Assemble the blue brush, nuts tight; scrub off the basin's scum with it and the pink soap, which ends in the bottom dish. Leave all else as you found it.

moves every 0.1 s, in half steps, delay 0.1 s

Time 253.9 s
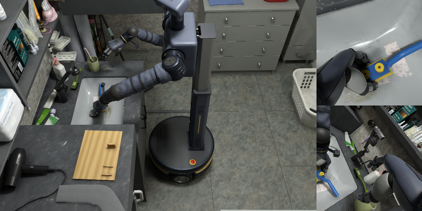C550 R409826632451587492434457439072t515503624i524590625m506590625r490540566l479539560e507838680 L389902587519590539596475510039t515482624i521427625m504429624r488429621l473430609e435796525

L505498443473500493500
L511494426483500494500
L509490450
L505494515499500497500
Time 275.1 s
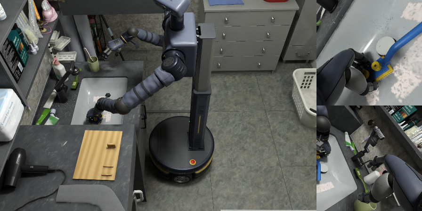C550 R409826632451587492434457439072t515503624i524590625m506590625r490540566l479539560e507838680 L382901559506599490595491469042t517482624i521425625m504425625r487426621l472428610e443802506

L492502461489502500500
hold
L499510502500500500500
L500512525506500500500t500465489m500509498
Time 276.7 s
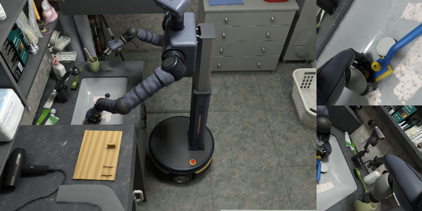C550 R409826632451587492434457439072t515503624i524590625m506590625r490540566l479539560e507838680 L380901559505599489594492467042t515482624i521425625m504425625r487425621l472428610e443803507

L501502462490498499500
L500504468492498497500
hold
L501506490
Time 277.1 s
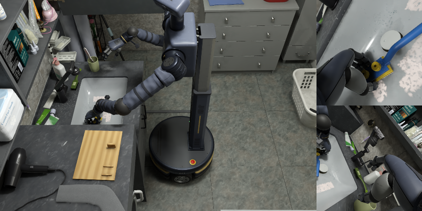C550 R409826632451587492434457439072t515503624i524590625m506590625r490540566l479539560e507838680 L380900553505599484594490468042t516482624i521425625m504425625r487425621l472428610e443802504

hold
hold
hold
L502490505
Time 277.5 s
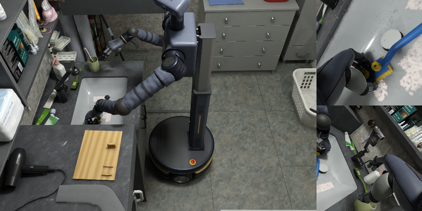C550 R409826632451587492434457439072t515503624i524590625m506590625r490540566l479539560e507838680 L380900553505599484594490468042t516482624i521425625m504425625r487425621l472428610e443802504

L507480515
L511474542511496498500
L517472567524492498500
L519472589533488497500
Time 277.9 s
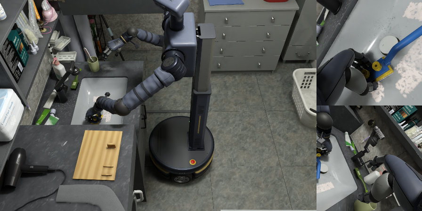C550 R409826631451587492434457439072t515503624i524590625m506590625r490540566l479539560e507838680 L382896559507599489595490470042t515482624i521425625m504425625r487425621l472428610e443801503

L521474603537488496500t503465489m500509498r500505500e503518516
L520480611541488497500e504524525
L519486610544486496500
L514498605552482491500
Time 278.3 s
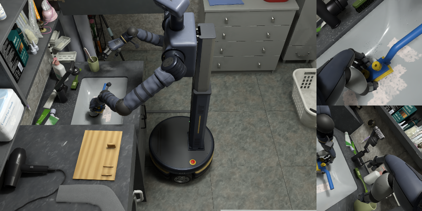C550 R409826631451587492434457439072t515503624i524590625m506590625r490540566l479539560e507838680 L387891582509598518597496476042t516482624i521425625m504425625r487425622l472428610e444805506

L508510598559480489500
L505520582556482490500
L505526565545486492500
L501528545525492496500
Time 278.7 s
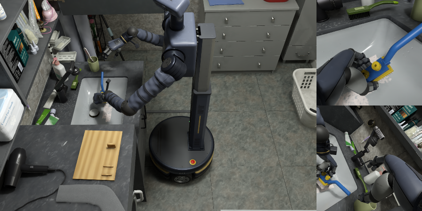C550 R409826631451587492434457439072t515503624i524590625m506590625r490540566l479539560e507838680 L389893603512583555599495487042t516482624i521425625m504425625r487425622l472428610e449816514

L501526528509498499500
L500516513
hold
hold
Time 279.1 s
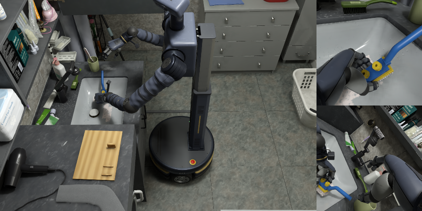C550 R409826632451587492434457439072t515503624i524590625m506590625r490540566l479539560e507838680 L389897609512578561599494488042t517482624i521425625m504425625r487426622l472428610e451820522

hold
Lt500465489r501506499
L500502500502500501500
L500506500508498503500
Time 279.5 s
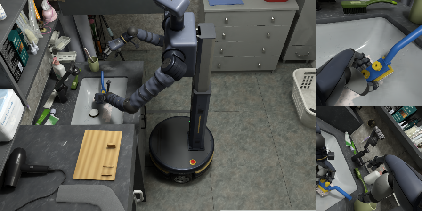C550 R409826631451587492434457439072t515503624i524590625m506590625r490540566l479539560e507838680 L389897608511578561599495488042t517482624i521425625m504425625r487426622l472428610e451820522

L502508501515498505500
L502506511521496505500
L501504522527496503500
L502504524531496502500
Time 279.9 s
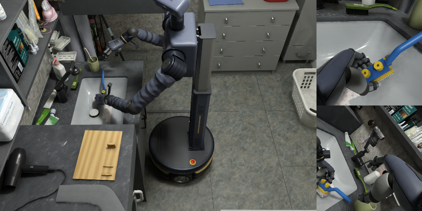C550 R409826631451587492434457439072t515503624i524590625m506590625r490540566l479539560e507838680 L389898610507571570600499490042t517482624i521425625m504425625r488426622l472428610e455823522

L502504518527498501500
L504502506506500500500
L502500494484502498500
L502502484472504496500
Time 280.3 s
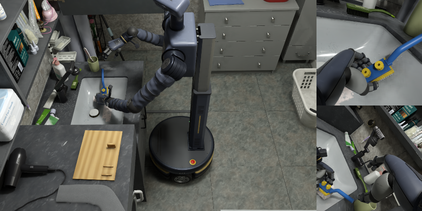C550 R409826631451587492434457439072t515503624i524590625m506590625r490540566l479539560e507838680 L389897612507563577600501491042t517482624i521425625m504425625r488426622l472428610e455824525

L500504477473504497500
L502502494496500499500
L504500514516498502500
L505502521528498504500
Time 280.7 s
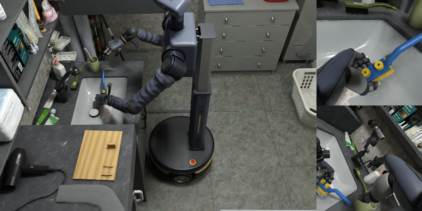C550 R409826631451587492434457439072t515503624i524590625m506590625r490540566l479539560e507838680 L389898610509570571599498490042t517482624i521425626m504425625r488426622l472428610e454823522

L504502518529498502500
L504502508508500501500
L501502496484502498500
L502502484472504496500
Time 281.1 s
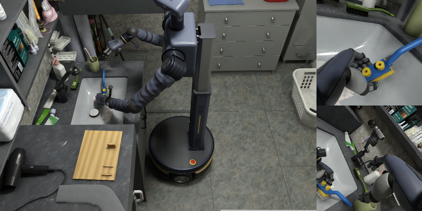C550 R409826632451587492434457439072t515503624i524590625m506590625r490540566l479539560e507838680 L390898613508563577600500490042t517482624i521424626m504425625r488426622l472428610e455824525

L500502477474504495500t498465489i500520495
L503502492494502498500
L502502513516498503500
L503504522528496504500
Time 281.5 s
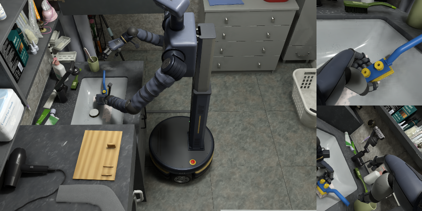C550 R409826631451587492434457439072t515503624i524590625m506590625r490540566l479539560e507838680 L390898610510571570599497489042t515482624i521425625m504425625r488425622l472428610e454822522

L504504518528496504500
L501502509508500501500
L499502497484502498500
L496502486471502498500
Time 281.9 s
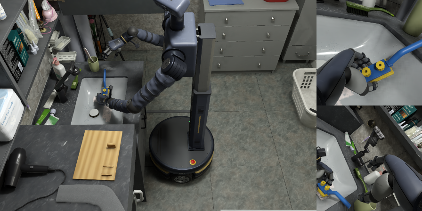C550 R409826631451587492434457439072t515503624i524590625m506590625r490540566l479539560e507838680 L390898612508563577599500490042t515481624i522425625m504425625r488427622l472428610e455824525

L495504477473502497500
L498504493494500500500t502465489r500506499
L498504512514498503500
L501504522528496505500
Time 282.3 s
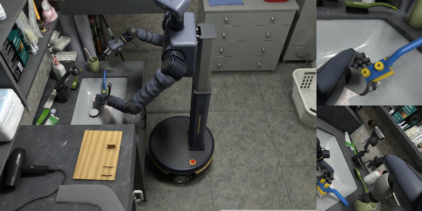C550 R409826631451587492434457439072t515503624i524590625m506590625r490540566l479539560e507838680 L390898610509570571599498490042t514481624i522425625m504424625r487426622l472428610e454823522

L501502522528496504500
L500502511506498500500
L497502497481502500500
L497504484471504498500
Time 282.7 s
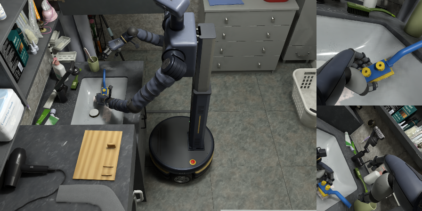C550 R409826631451587492434457439072t515503624i524590625m506590625r490540566l479539560e507838680 L389898612507563577600500491042t515481624i522425625m504425625r487427622l472428610e455824525

L495504477475502498500
L498502495494500500500
L499502515514498503500t502465489r501507498
L503504522527496503500
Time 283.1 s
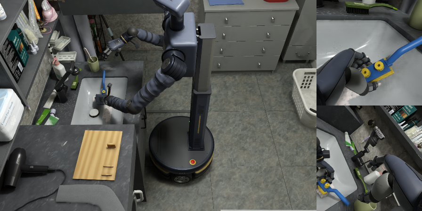C550 R409826631451587492434457439072t515503624i524590625m506590625r490540566l479539560e507838680 L389898610508570571600499490042t515481624i522425625m504425625r487427623l472428610e455823523

L503504520527498503500
L503502510506500502500
L501502498481502500500t503465489r500505499
L501502485472504496500
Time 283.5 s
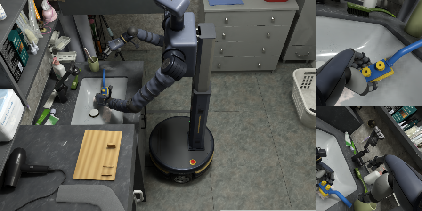C550 R409826631451587492434457439072t515503624i524590625m506590625r490540566l479539560e507838680 L389898612506563577600501491041t516481624i522425625m504425625r487428622l472428610e455824526

L500504477474504495500
L500504481484502498500
L500502494
hold
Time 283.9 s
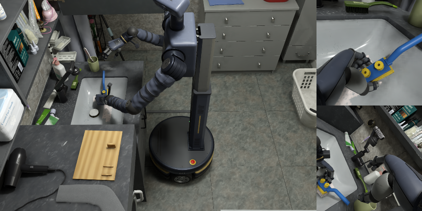C550 R409826631451587492434457439072t515503624i524590625m506590625r490540566l479539560e507838680 L389899609509573567599497489041t517481624i522424625m504425625r487428622l472428610e454823522

hold
L499482496
L497462490494502498500
L493430485477504494500
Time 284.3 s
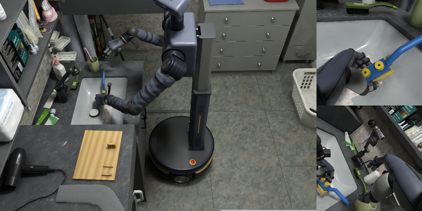C550 R409826632451587492434457439072t515503624i524590625m506590625r490540566l479539560e507838680 L389896607509574567599497489041t516481624i522425625m504425625r487428622l472428610e455823520

L487404476455508489500
L484386467442512484500e421394477
L485382459435514481500e416380498
L482386443438514484500e434388502
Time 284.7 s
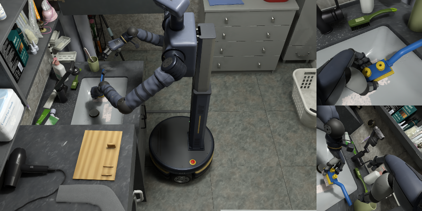C550 R409826631451587492434457439072t515503624i524590625m506590625r490540566l479539560e507838680 L387877600519590538598484487041t516481624i522425625m504425625r487428622l472428610e445810513

L480398425446516490500e455404495
L476416407460516494500e475422474
L475430396466516499500e491436459
L476434392470514500500e501442449
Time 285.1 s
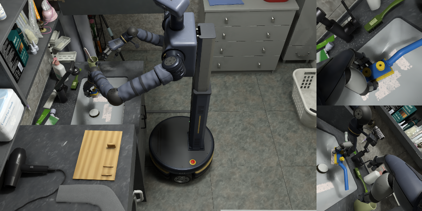C550 R409826632451587492434457439072t515503624i524590625m506590625r490540566l479539560e507838680 L383858582527596502595474484041t516481624i522425625m504425625r487428622l472428610e435790511

L482428394473514503500e507444443
L495420401484506509500e519448428
L509410408494496517500e536450411
L523402415505488527500
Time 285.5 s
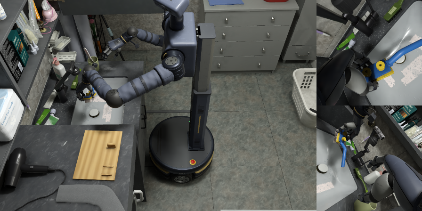C550 R409826632451587492434457439072t515503624i524590625m506590625r490540566l479539560e507838680 L380842559521597485596477483041t516481624i522424625m504425625r487428622l472428610e437778498

L534396421514482532500
L542392430518480534500
L545392433518480534500
L544398429520480534500
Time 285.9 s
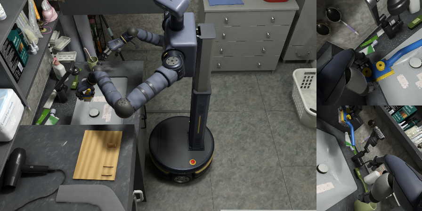C550 R409826631451587492434457439072t515503624i524590625m506590625r490540566l479539560e507838680 L386820543498600496600502494041t516481624i522425625m504425625r487428622l472428610e451771476

L544408418520480533500e611476420
L541426402516486520500e617474431
L535442389513496507500t501465489i498520495m501509497r501505499e622474441
L525464380510504495500
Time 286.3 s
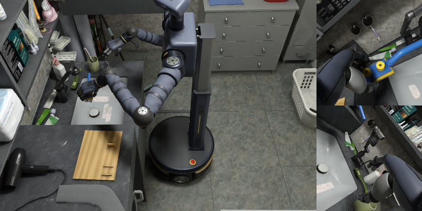C550 R409826631451587492434457439072t515503624i524590625m506590625r490540566l479539560e507837680 L395802525478597507597521507041t516481624i522425625m504425625r487428622l472428610e474765459

L519482373508508490500
L516494370507508487500
L516498370505508487500
L516500370505508487500
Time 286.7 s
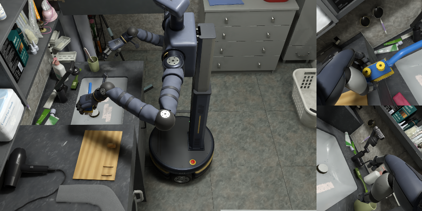C550 R409826631451587492434457439072t515503624i524590625m506590625r490540566l479539560e507838680 L399799498486598514599513503041t516481624i521425625m504426625r488428622l472428610e497763451

L516500370507510487500
L516500370507510487500
L515500372505508487500
L515508378505508487500
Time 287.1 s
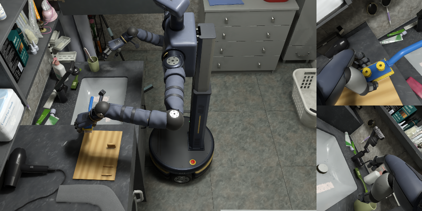C550 R409826631451587492434457439072t515503624i524590625m506590625r490540566l479539560e507838680 L403799470497598519600504497041t516481624i521425625m504426625r488428622l472428610e507762450

L516518389504510489500
L511536419503506492500
L506550451501502496500
L504554478
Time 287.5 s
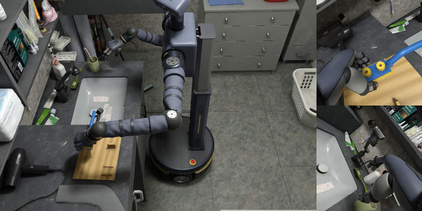C550 R409826631451587492434457439072t515503624i524590625m506590625r490540566l479539560e507838680 L406804449505597522600497492041t516481624i521425625m504426625r488428622l472428610e505762451

L502544494
L500524500
L500508500
hold
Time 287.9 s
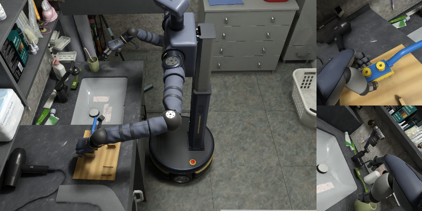C550 R409826631451587492434457439072t515503624i524590625m506590625r490540566l479539560e507838680 L406812448505597522600497492041t516481624i521425625m504426625r488428622l472428610e504763451

hold
hold
hold
L499496502
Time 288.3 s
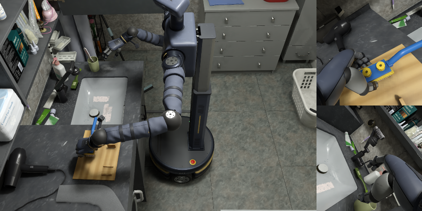C550 R409826631451587492434457439072t515503624i524590625m506590625r490540566l479539560e507838680 L406812448505598522600497492041t516481624i521425625m504426625r488428622l472428610e504763451

hold
hold
hold
L500500500503502499500
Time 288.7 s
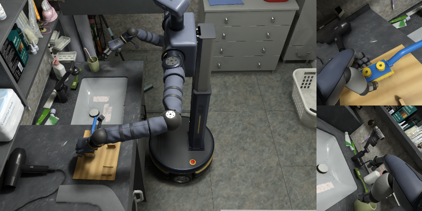C550 R409826631451587492434457439072t515503624i524590625m506590625r490540566l479539560e507838680 L406812448505598522600497492041t516481624i521425625m504426625r488428622l472428610e504763451

L499504496509502499500
L498508493515500499500
L498510493518498498500
L498510493518500498500
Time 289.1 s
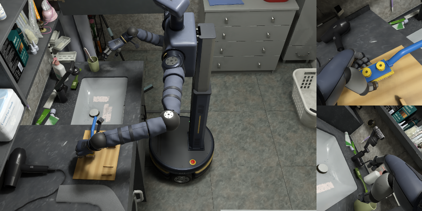C550 R409826631451587492434457439072t515503624i524590625m506590625r490540566l479539560e507838680 L405813447506596529600496491041t516481624i521425625m504426625r488428622l472428610e502763451

L501510496513500498500
L501512498
L501512498
L500508500501500498500
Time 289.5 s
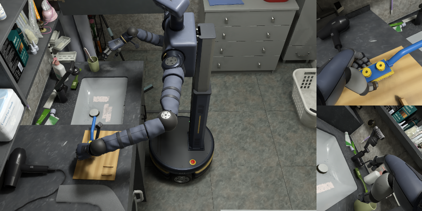C550 R409826631451587492434457439072t515503624i524590625m506590625r490540566l479539560e507838680 L405816446507593536600496491041t516481624i521425625m504426625r488428622l472428610e500764451

hold
hold
hold
hold
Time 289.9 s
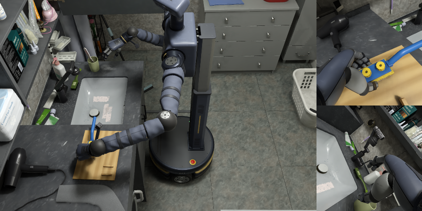C550 R409826631451587492434457439072t515503624i524590625m506590625r490540566l479539560e507838680 L405816446508593536599495491041t516481624i521425625m504426625r488428622l472428610e499764451

hold
hold
hold
hold
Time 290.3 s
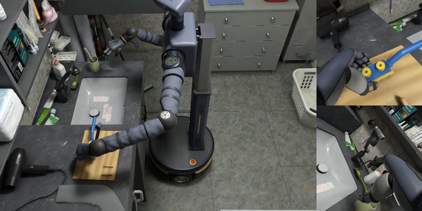C550 R409826631451587492434457439072t515503624i524590625m506590625r490540566l479539560e507838680 L405816446508593536599495491041t516481624i521424625m504426625r488428622l472428610e499764451

hold
hold
hold
hold
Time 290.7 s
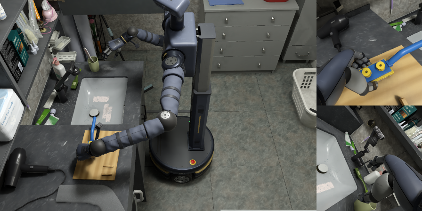C550 R409826631451587492434457439072t515503624i524590625m506590625r490540566l479539560e507838680 L405816446508593536599495491041t516481624i521424625m504426625r488428622l472428610e499764451

hold
hold
hold
hold
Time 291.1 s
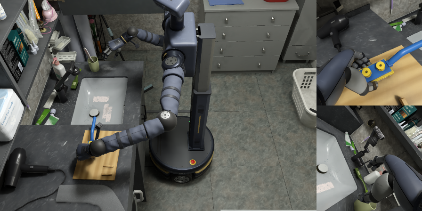C550 R409826631451587492434457439072t515503624i524590625m506590625r490540566l479539560e507838680 L405816446508593536599495491041t516481624i521424625m504426625r488428622l472428610e499764451

L502502501t501473493i500515497m500507498r500504499
Lt500491499i500505500m500502500r500501500
Lt500501500i500499500m500499500r500499500l500499500
Lt500502500i500498500m500498500r500498500l500497500
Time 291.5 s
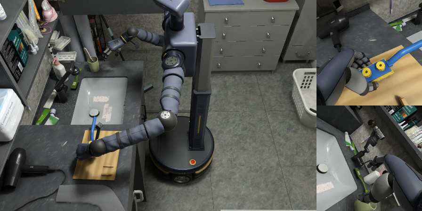C550 R409826631451587492434457439072t515503624i524590625m506590625r490540566l479539560e507838680 L405816446508593536599495491043t516482624i521424625m503425625r487428622l472428610e499764451

L500502500t500503500i500497500m500497500r500496500l500496500
Lt500504500i500496500m500496500r500495500l500495500
Lt500512500i500488500m500488500r500487500l500485499
Lt499510500i500491500m500491500r500487500
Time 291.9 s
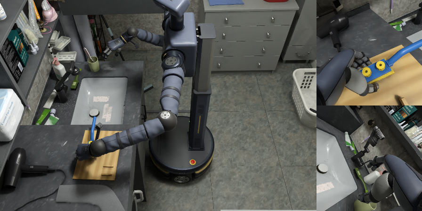C550 R409826631451587492434457439072t515503624i524590625m506590625r490540566l479539560e507838680 L405817446508593536599495491051t516486624i521420625m503421625r487423622l472423610e499764451

Lt499506500i500495500r500491500
hold
L500496500m501499500l501500500
L500478500
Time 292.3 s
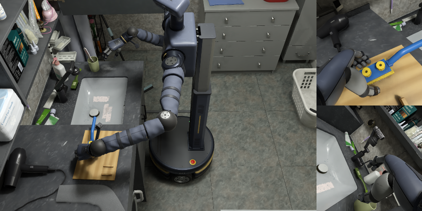C550 R409826631451587492434457439072t515503624i524590625m506590625r490540566l479539560e507838680 L405816446508593536599495491066t515494624i521412625m503413625r487413622l472410609e499764451

L499456497
L500432500
L499418508499500502500
L498420542495496507500
